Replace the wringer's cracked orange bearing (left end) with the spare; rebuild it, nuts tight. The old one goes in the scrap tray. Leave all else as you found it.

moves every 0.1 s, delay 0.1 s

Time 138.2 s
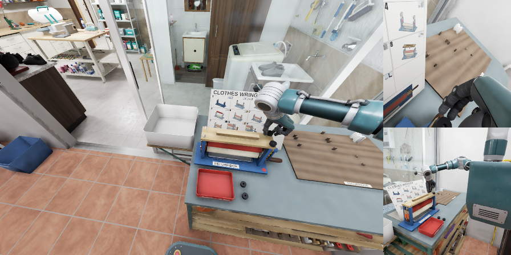C546 R587606347499600501600501492029t515525624i524568626m506568625r490541566l478539559e603540282

R498500499498546500500l501500501e475496524
R498498499499526500500
R498499498500509500500
hold
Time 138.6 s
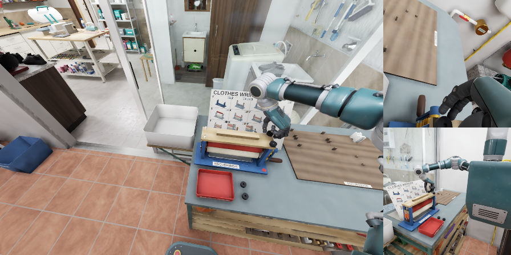C546 R587607347500600500583500444029t515525624i524568626m506568625r490541566l479539560e597539288

hold
R499499500t500504500i500495500m500496500
R499499500500499500500i500494500m500495500
R499499499500498500500t500504500i500494500m500495500
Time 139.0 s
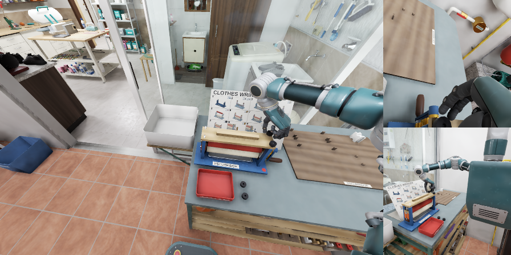C546 R587607347500600500582500443025t515526624i524566626m506567625r490541566l479539560e597539288

R499499499500496500500t500499500i500494500m500495500
R499499499500493500500i500494500m500495500
R499499499500488500500t500502500i500498500m500499500
R498499499500479500500t501508499i499498499m500499499r500500499l500500499
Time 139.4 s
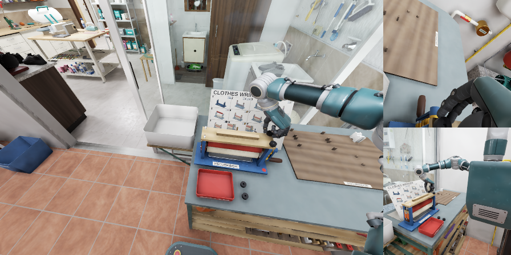C546 R587607347499600500586501450020t515526624i524560626m506562626r490541566l479539560e598538287

R498499499501470499500t501514497i499497498m500497498r500500497l500500497
R498499499501459499500t500511497m500497498e517491479
R499499498501451500500i499494498m500495498r500500497
R499498498500447500500t499509498r500500497l501501498
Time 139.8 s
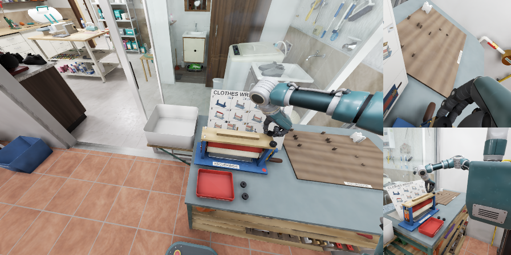C546 R587607347500600500600500496018t516529624i524562626m506563625r490540563l479539557e605536279

R500498499501446500500t499510498i499493498m500494498l501501498e528500460
R499498499501446500500t498512497i499492498m500494498r500500497l501501498
R499498498501446500500t498514496m500494498r500500497l500500498
R499498498501446500500l500500498e523512456
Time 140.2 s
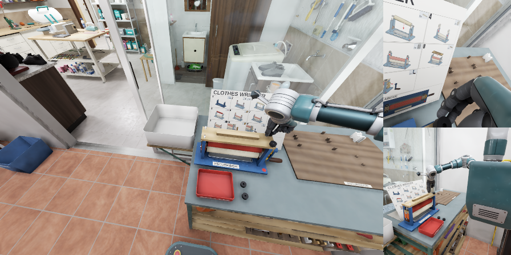C546 R586607347500600499575501567018t517529624i524561626m506562625r490541560l479540555e616537263

R500498498501447500500r500501497l500500498
R500498498501452500500i498492497l500501498
R500498499502458500500
R500498499501461500500
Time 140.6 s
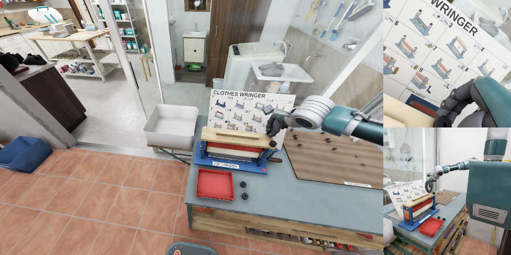C546 R586607347500600499512501599017t516530624i524562626m507563626r491541557l479541552e621542250

R501497499501463501500t498512497m499492497r499501499l500501499
R501497499501464501500
R501497500501464501500e500515506
R501498500500461500500e499523511
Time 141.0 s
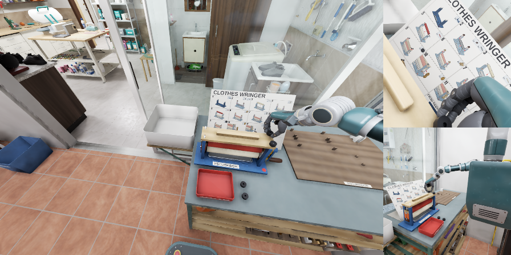C546 R586607347500600500460500591017t516530624i524562626m506563626r490542556l478542551e622545249

R501498500500459500500e496525520
R501498499500454501500
R501498499500450501500
R500499500500447501500
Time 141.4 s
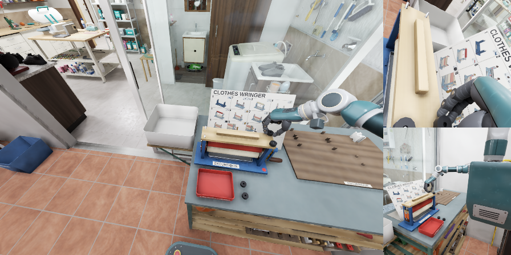C546 R586606347501600500414500551017t516531624i524562626m506563626r490542556l478542551e619553259

R500499500500446500500
R500499499499446500500e470502552
R499499499499446500500
R499499499499445500500
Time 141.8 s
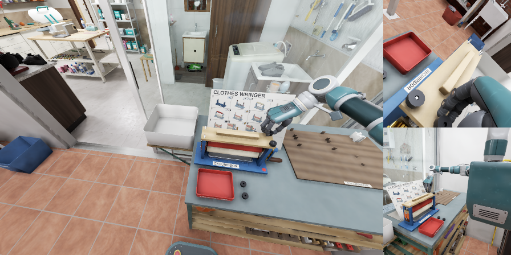C546 R587607347500600501403500477017t515531624i524562626m506563626r490542556l478542551e608554278

R499500499500445500500
R499500499499448499500
R499500499499451499500
R498500499499451499500e472467520
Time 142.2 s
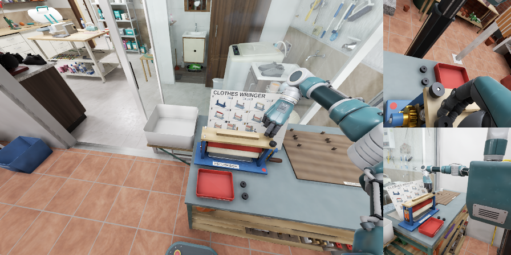C546 R587607347499600501445500416017t515530624i524562626m506563626r490542556l478542551e596552291

R499499498500449499500e480469512
R498499497500457499500
R498500497500476499500
R498500498
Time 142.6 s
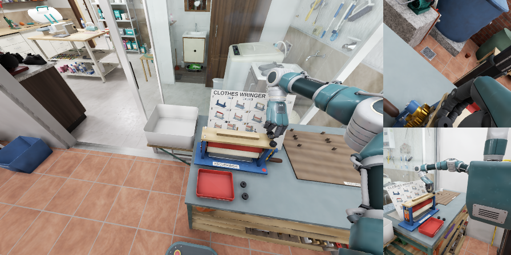C546 R587606347500600501505501400017t515529625i524560625m506562625r490542556l478542551e592543294

hold
hold
R498499499499506500500t499507498i500497499m500496498
R499499499499513500500t500501500i500499500m500499500
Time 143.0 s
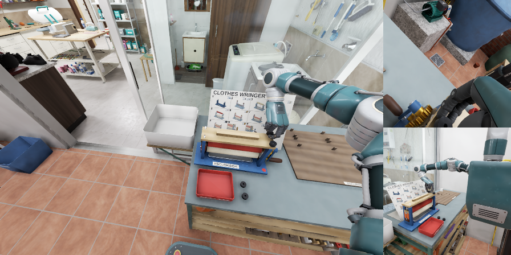C546 R587606347500600501507501400017t515529625i524560625m506562625r490542556l478542551e591543294

R499500499500523500500t500499500i500501500m500501500
R499500499500532500500t501498500i500502500m500501500e502506499
R499500499500544500500t501498500i500502500m500502500
R498498500500552500500t501497500i500503500m500502500
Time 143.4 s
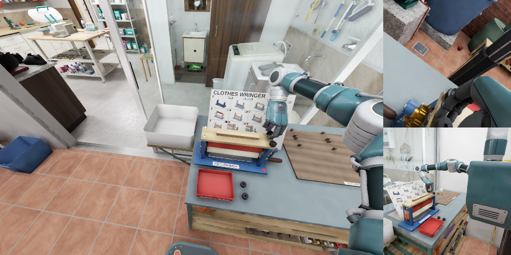C546 R587607347500600500470500404021t514527625i524562625m506564626r490542556l478542551e593546293

R499498499500556501500i499506500m500505499r500499502l500499501e526504478
R499498498500556501500i499506500m500504500r500498506l501498505
R499498498500557500500m500502500l500499504
R499498498500557500500t500501500i500501500l501498504e535498456
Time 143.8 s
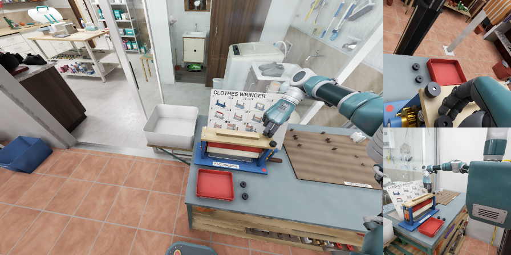C546 R587607347500600500411500454029t515524625i523568626m506569625r490540560l478540554e606546280

R499498499500557500500r500500502l501498503
R499498499500556500500r500500502e527493453
R499498499501555500500r500500502l500500502
R498498498501554500500r500500502e518492456
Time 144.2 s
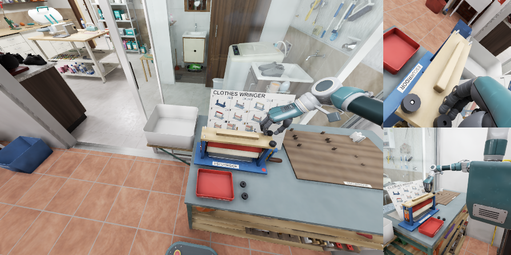C546 R587606347501600499405501532028t515525625i524569626m506568626r490540563l479538558e617544262

R498499498501548500500r500500502l500500501
R498499499501542500500r500500502l500500501e506487477
R498500499501538500500
R497499499501536500500e502491488
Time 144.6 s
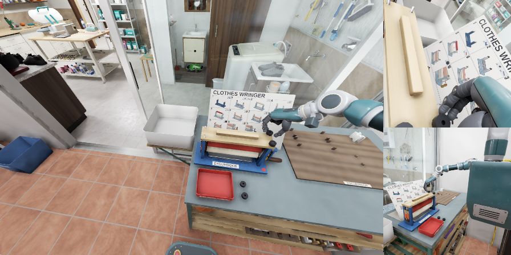C546 R587607348500600499446501584028t515525625i524569626m506568626r490540566l479539559e620539251

R497500498500535500500e502501493
R498499498500534500500e502507497
R499500499500537500500e501509503
R499499500500542500500
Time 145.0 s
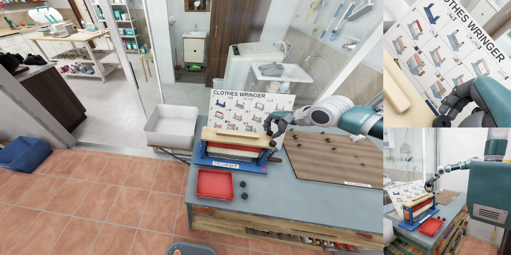C546 R586606347500600500492500600028t515525625i524569626m506568626r490540566l478539559e621540250

R498499500500546500500
R497499500500550500500
R498500500499554500500e481488540
R499500500499557500500
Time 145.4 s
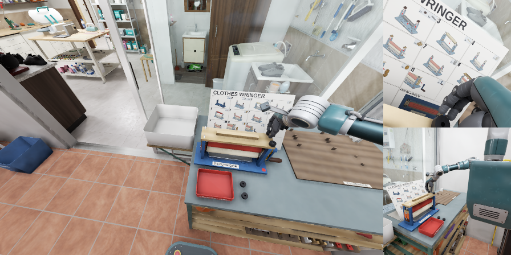C546 R586607347499600500556500583028t515525625i524569626m506568626r490540566l478539559e616537261

R499500499499558499500e472492547
R498501498499557499500
R498500498498557500500e469499542
R498500498498557501500
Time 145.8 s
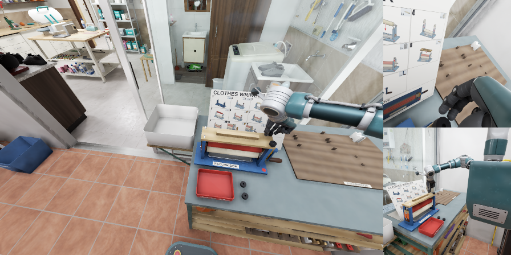C546 R587607347500600501599500517028t515525625i524569626m506568626r490540566l478539559e605535279

R498499499498552500500
R498500499499533500500
hold
R499499497
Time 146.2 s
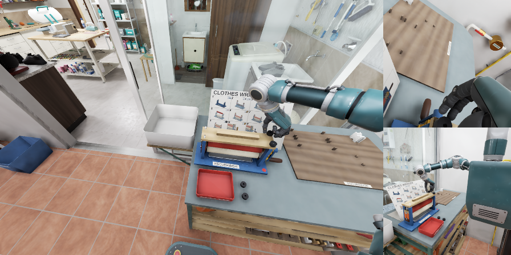C546 R587607347500600500591500459028t515525625i524569626m506568626r490540566l478539559e599538286

hold
Rt500504500i500496500m500496500
Rt500506500i500495500m500494500
R499500499500499500500t500506500i500495500
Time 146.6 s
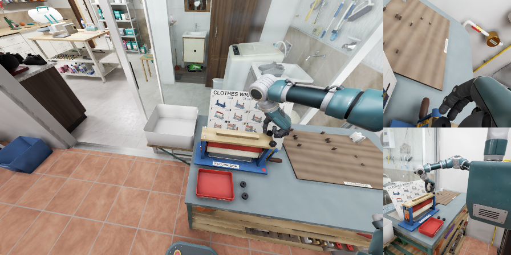C546 R587606347500600500591501459025t515527625i524567626m506567626r490540566l478539559e599538286

R499499498500497499500t500500499i500494500m500494500
R499499497500496499500i500497500m500494500
R499500498500493500500t500500499i500500499m500494499
R499499499500488500500t500505499i500497499m500499499e504497495
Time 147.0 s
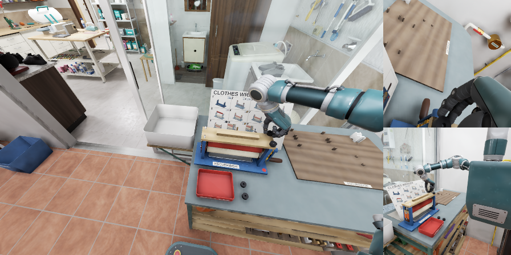C546 R587606347500600500593500463020t515527624i524563626m506560626r490540566l478539559e600537285

R498499499500478500500t501511498i499495499m500499498r500501498l501501499
R498499499500468500500t501513497i499494499m500498498r500500497l501500497e513492483
R499499499500458500500
R499499499501450500500t500509498i499493498r500500497l501500497
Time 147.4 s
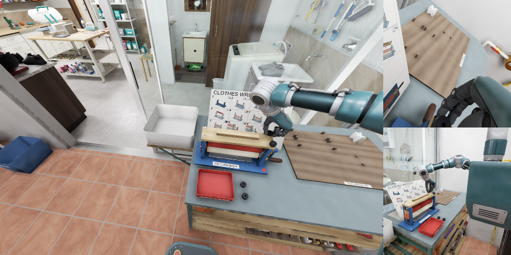C546 R587606347500600500600500498018t515529624i524563626m506560625r490540564l479539557e605535279

R499498499501446500500t500510498m500496499r500500497l501500497e528503461
R499498499501446500500t500511497i499492497m500495498
R498498498501446500500t500513497i499491497r500500497l500500498e525508456
R498498498501446500500l500500498
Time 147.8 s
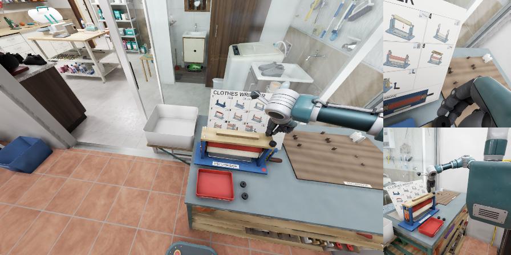C546 R587607347500600499574500567017t515529624i524563626m506560625r490540561l479539554e616537262

R498498498501449500500r500501497
R499498498501453500500t500511497i498490497m500494497l500501498
R499498498501457500500e508506478
R499498498501461501500
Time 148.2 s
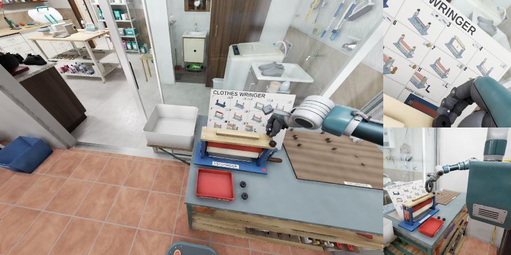C546 R586607347501600499513500599017t515531624i525564626m506561626r490541558l479540552e621541250

R499497499500463501500i497489497m500493497r500501499l500501499
R499497498500464501500e502514500
R499498498500463501500e501520506
R499498498500462501500r499501499l500501500e500524509
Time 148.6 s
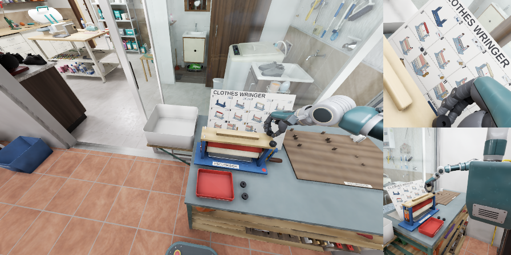C546 R586607347501600500460501592017t515531624i524564626m506561626r490541557l478541551e622545249

R499498498500458500500e496523520
R499498498500453501500
R499498497500448501500
R499499497499446501500
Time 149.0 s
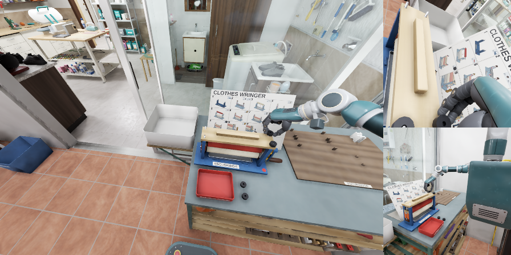C546 R587607347501600500414501551017t515531624i524564626m506562626r490542556l478542551e619552259

R499499497499445500500
R499499497499445500500e470503551
R499499497499445500500
R499499497499445500500
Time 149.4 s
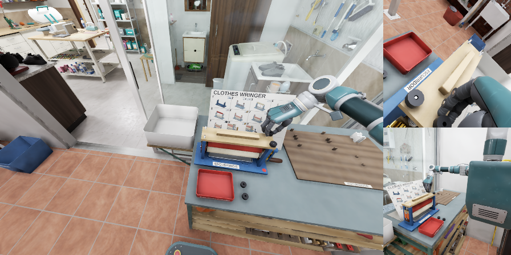C546 R587607347500600501403501476017t514531624i524564626m506562626r490542556l478542551e608554278

R499500497499447500500t503510497r500501499
R500500497499449499500
R499500497499449499500
R500500498500447499500t505512497i499491497m500494498e472465520
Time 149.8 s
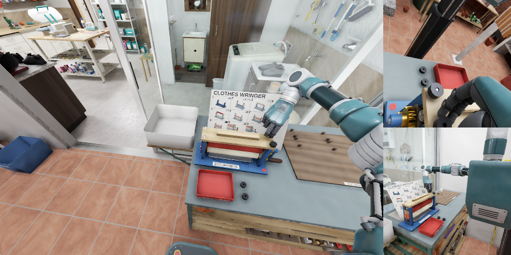C546 R587607347499600500446500416017t513529624i523562626m506560625r490543556l478542551e596552291

R500498498500458499500
R500496498500478499500e489486507
Re494494504
Rm500497499
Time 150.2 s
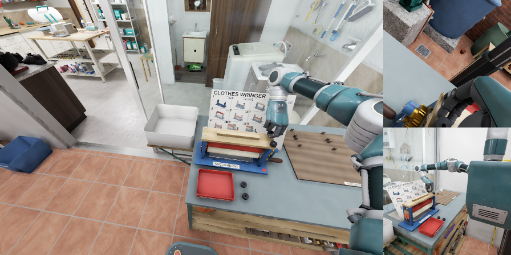C546 R587605347500600500491500400017t514528624i524561625m506559625r490543556l478542551e592543293

hold
hold
hold
hold
R499493499
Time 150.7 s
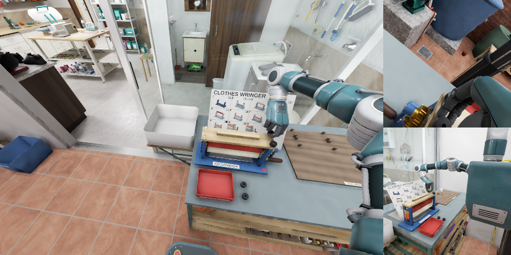C546 R587605347500600500491500400017t514528624i524561625m506560625r490543556l478542551e592543294

R499487499e496492501
R499481498500504500500e494485501
R498478496500510500500e496483499
R493480488500518500500e508486490
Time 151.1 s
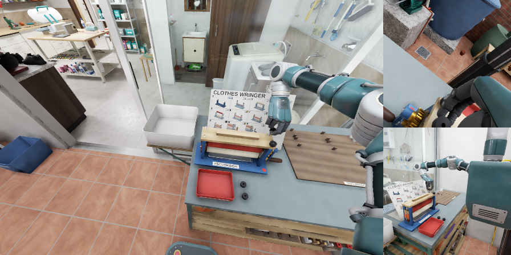C546 R587599346500600500485500401017t515528624i524562625m506559625r490543556l478542551e590537293

R489486477500526500500e524490476
R486492462500533500500e538490461
R483496452500539500500
R480497446500542501500e549505438
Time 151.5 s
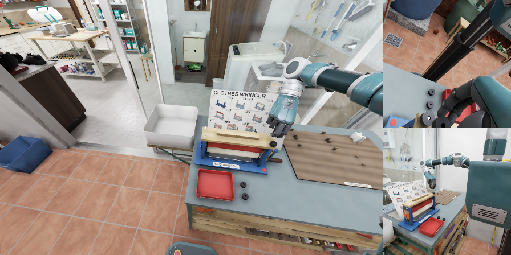C546 R582596333501600500444501417017t516528624i524562625m506559625r490543556l478542551e604532278

R479499446500542501500e547517432
R481501449500542501500e540523430
R483506455500542501500
R487520467500542501500
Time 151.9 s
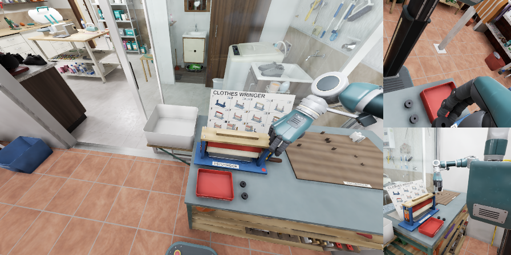C546 R575597313501600500408501462017t516528624i524562625m506559625r490543556l478542551e621539251

R491533480500541501500
R495546491500541501500
R497553497500542501500
R499556499500543501500
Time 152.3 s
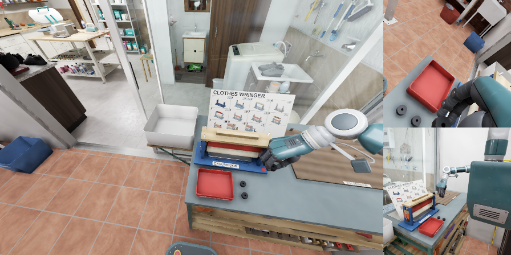C546 R572614308500600499402501519017t516528624i524562625m506559625r490543556l478542551e625550234

R499556499501542500500
R499554499501540500500
R498551499501535500500
R498546499501523500500t501514496m500498499
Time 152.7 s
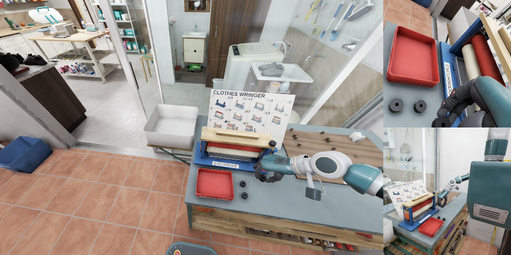C546 R573637308500600498427501568017t516528624i524562625m506559625r490543556l478542551e626555229

R498541499502511500500
R498533500
R498523499501501500500
R498514499
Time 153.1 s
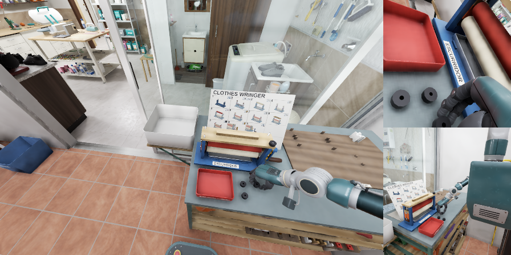C546 R572651308500600500434500575017t514529624i524562626m506560625r490543556l478542551e625556234

R498510498
R498505499e499509496
Rt503513497i498490497m500496499e500509494
hold
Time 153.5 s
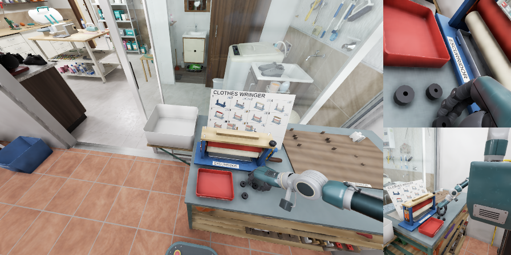C546 R572653308500600500434500575017t514529624i524562626m506560625r490543556l478542551e625558234

hold
Rt502509498i499493498m500497499
Rt501503499i500498499m500499499
R499500499t500499500i500501500m500501500
Rt500499500i500502500m500502500
Rt500498500i500502500m500502500
Rt500498500i500502500m500503500
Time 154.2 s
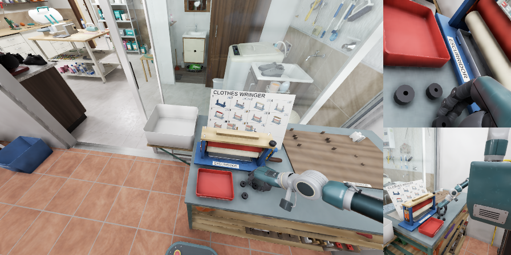C546 R573653308500600500434500575021t514527624i524564626m506562625r490543556l478542551e625559234

Rt500495500i500506500m500507500r500499501l500499501
Rt500494500i500508500m500510500r500499502l500500503
Rt500496500r500498506l501498505
Rr500499504l501499503
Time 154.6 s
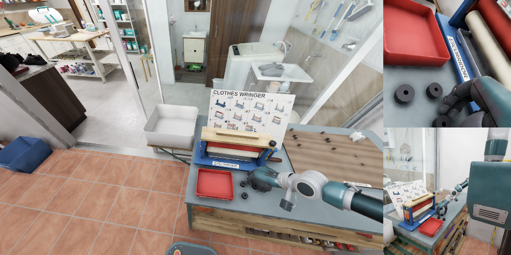C546 R573653308500600500434500575035t514522624i524572626m506571625r490542558l478541554e625559234

Rr500497504l501498505
Rt501500500r500498503
R498498499r500499503l500499504
R498491499
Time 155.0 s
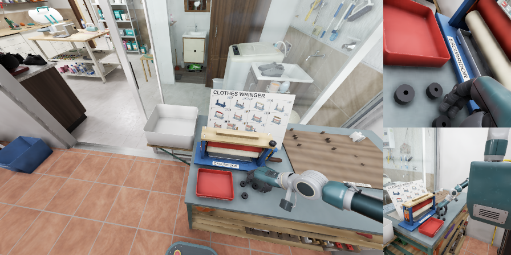C546 R573653308500600500434500575036t515521624i524573626m506573625r490539563l478539558e625559234

R498482499r500500502
R498471499500501500500r500500502
R498464499500504500500
R498463499500514500500r500501501
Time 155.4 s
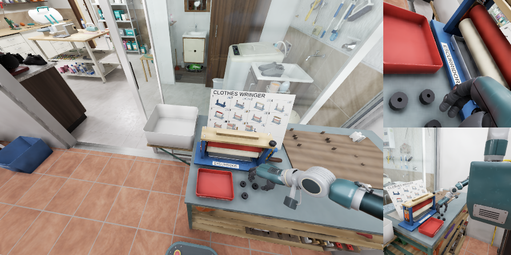C546 R572642308500600500436500577036t515521624i524573626m506573625r490539565l478539560e625557228

R498466498499524500500
R498467499499532500500
R498466500499536499500
R498466500500539500500
